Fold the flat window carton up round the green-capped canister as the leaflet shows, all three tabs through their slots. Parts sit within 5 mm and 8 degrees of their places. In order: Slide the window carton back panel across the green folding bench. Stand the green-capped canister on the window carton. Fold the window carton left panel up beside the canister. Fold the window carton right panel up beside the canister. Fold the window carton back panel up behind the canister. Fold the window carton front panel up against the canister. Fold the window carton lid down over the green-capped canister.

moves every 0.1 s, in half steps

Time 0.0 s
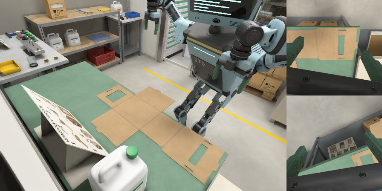C538 R517591552501600499555499417110e546553622 L592596398500600499555499416110e669545394

hold
hold
R498500502498504500500
R494502501496508500500
R490506503494514499500
R486508505490520497500
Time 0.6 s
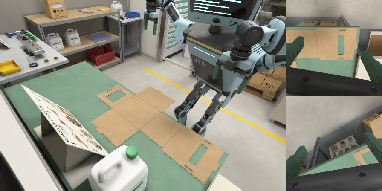C538 R515592553501600496548496413110e546554623 L592596398500600499555499416110e669545394

R481508506486524495500
R479512506486528495500
R475516506485534493500
R471518506483538490500
R470522503481542488500
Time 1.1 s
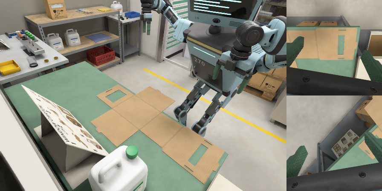C538 R508596554505598480518479404110e544565628 L592596398500600499555499416110e669545394

R468526499479546486500
R464532495479548482500
R463536489480548478500e477566508
R462540481480550474500e470580503
R462544473480548472500e468576495
